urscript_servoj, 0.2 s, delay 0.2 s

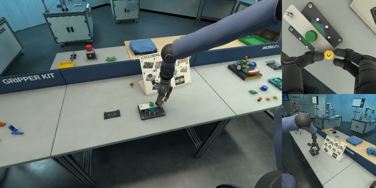R joints 111 41 -136 111 -55 4 -160, 704 -299 77, 0 1 -100, 70 -72 0, 24, tips 0 -24 158, 15 22 160, -15 23 160. Torso joints 794. Base. Head -13 44. Camera 137 -25 753, 70 -16 -70, -23 -97 0
servoj([1.9455, 0.7229, -2.3683, 1.9357, -0.9641, 0.0726, -2.7877])
rq_move(215)
set_thumb([0.000, -0.024, 0.158])
set_index([0.015, 0.022, 0.160])
set_middle([-0.015, 0.023, 0.160])
set_torso([0.794])
set_base([0.000, 0.000, 0.0000])
set_head([-0.2281, 0.7693])

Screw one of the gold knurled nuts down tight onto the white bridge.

servoj([1.8534, 0.7801, -2.2163, 1.9269, -1.0805, 0.0307, -2.3803])
rq_move(225)
set_thumb([0.000, -0.025, 0.159])
set_index([0.015, 0.018, 0.160])
set_middle([-0.015, 0.014, 0.160])
set_base([0.000, 0.000, -0.0002])
